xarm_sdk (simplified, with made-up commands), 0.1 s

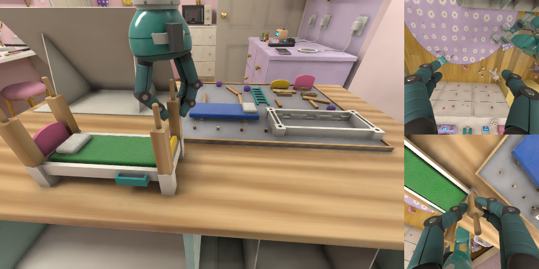R 408 -228 914, 0 -2 -100, -12 -99 2, 14, tips 0 -15 145, 12 15 146, -12 16 146. L 300 389 1097, 0 0 -100, -76 -65 0, 112, tips 0 66 145, 12 -64 147, -12 -64 147. Base. Head -46 35. Camera 170 -63 1058, 57 -59 -57, -72 -70 0
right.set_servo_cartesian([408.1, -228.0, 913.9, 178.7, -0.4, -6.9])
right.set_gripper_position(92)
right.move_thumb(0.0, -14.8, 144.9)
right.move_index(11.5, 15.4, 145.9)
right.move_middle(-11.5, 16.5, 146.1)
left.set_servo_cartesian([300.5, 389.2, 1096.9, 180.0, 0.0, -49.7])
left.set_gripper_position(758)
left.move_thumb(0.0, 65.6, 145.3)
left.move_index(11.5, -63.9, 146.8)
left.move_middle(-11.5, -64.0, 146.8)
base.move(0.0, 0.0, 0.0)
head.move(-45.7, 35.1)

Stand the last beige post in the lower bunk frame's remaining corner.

right.set_servo_cartesian([408.0, -228.0, 912.2, 178.7, -0.4, -6.9])
right.set_gripper_position(64)
right.move_thumb(0.0, -15.8, 144.9)
right.move_index(11.5, 14.4, 145.8)
right.move_middle(-11.5, 15.4, 146.1)
left.set_servo_cartesian([300.4, 389.2, 1097.0, 180.0, 0.0, -49.7])
left.set_gripper_position(760)
left.move_index(11.5, -64.7, 146.7)
left.move_middle(-11.5, -64.8, 146.6)
base.move(0.1, 0.1, 0.0)
